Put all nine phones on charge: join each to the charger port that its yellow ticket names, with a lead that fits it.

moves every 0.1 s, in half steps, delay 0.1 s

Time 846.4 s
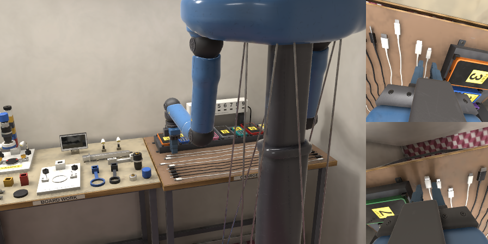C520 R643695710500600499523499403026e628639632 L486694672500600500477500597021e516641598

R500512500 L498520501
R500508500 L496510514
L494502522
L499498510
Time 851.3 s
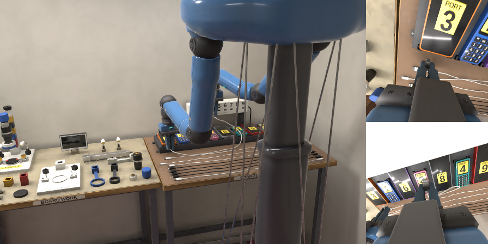C520 R535664724501600499598499520015e583613664 L482689674500600500596500527011e513640602

R490500529 L510494517500506500500
R499498510
hold
hold
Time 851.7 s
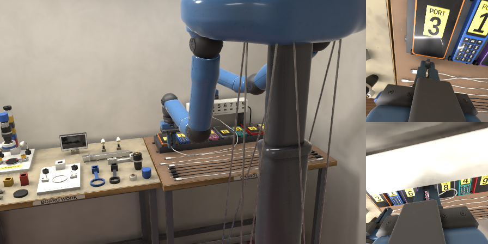C520 R533665729500600500597500523015e582609667 L483688677500600500597500523011e513640603

L499500498
hold
R499502503500498500500 L499500503
R498502504 L498500504
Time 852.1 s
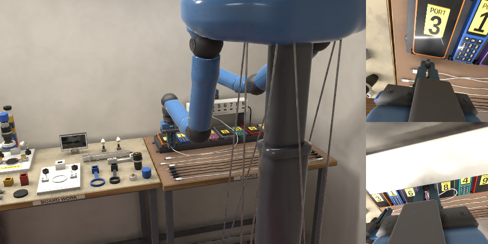C520 R533665729500600500597500523015e582609667 L483688677500600500597500523011e513640603

R496500509 L497500506503498501500
R495498512 L495500512
R496498514 L496500514500500500500
R497500518 L497500515
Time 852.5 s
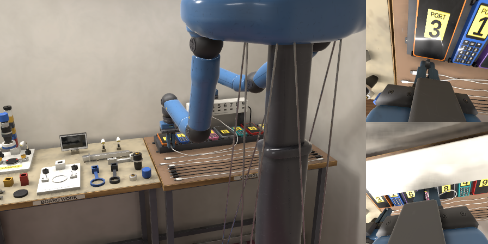C520 R532665731500600499597500523015e581606669 L482688678500600501597500524011e512639605

R495500524503500501500 L496500516
R494502529505500501500 L494500522503500501500
R492502533 L493500527505500501500
R492500537506500503500 L492500530
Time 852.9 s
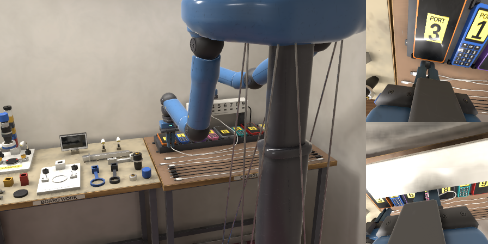C520 R531665732501600499597499524015e579602671 L482688679500600500597500524011e512638607

R491500536 L491500531
hold
hold
R493500527 L495502519
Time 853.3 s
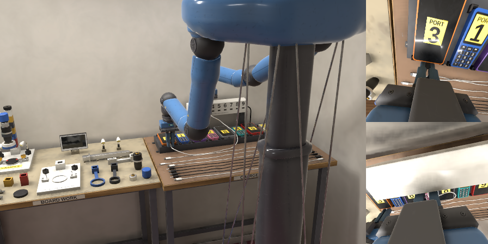C520 R531665733501600499597500524015e579601672 L482688680500600500597500524011e511638608

R497500518505500501500 L497502511
R497500511 L499500505503500501500
R500500504503500501500 L500500500
R501500502 L501500497500500500500
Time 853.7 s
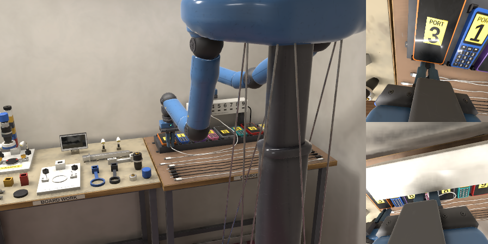C520 R531665733501600499597499524015e580604670 L482688680500600500597500523011e512639607

R502500499 L502500496
hold
R502500499500502500500
hold
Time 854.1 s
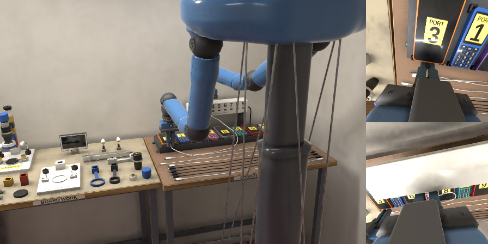C520 R531665733500600500597500524015e580605669 L482688680500600501597500523011e512639606

L501500497
R501500497500500500511 L501500497500500500510
hold
R502500496
hold
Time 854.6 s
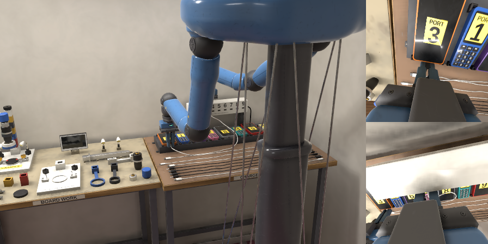C520 R531665733500600500597500524020e581606669 L482688680500600501597500523020e512639606

hold
hold
L500500500
hold
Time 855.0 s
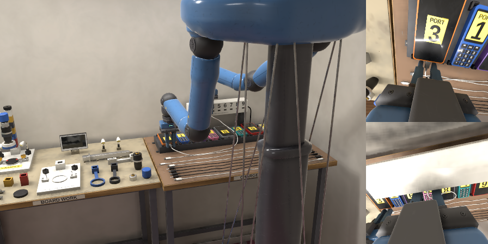C520 R532665732500600500597500523026e581606669 L482688679500600501597500524021e512639606

R500500500
hold
hold
R504474486500504500500 L501480497
R508454467500508500500 L501460495500498500500
